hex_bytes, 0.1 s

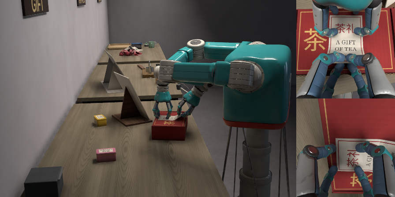R 55 581 1852, -2 100 0, 60 1 -80, 52, tips 0 -32 123, 33 0 123, 0 34 123, -32 0 123. L 144 571 1836, -57 82 10, -45 -41 79, 9, tips 0 10 122, 10 0 122, 0 -12 123, -13 0 123. Base. Camera 665, -1 26 97, 100 3 0

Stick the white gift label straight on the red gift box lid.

8008008008008008009398008008008008008008008008008008008007DB7DE7C28757817FEF12800800800800800800800800800800800800800800800
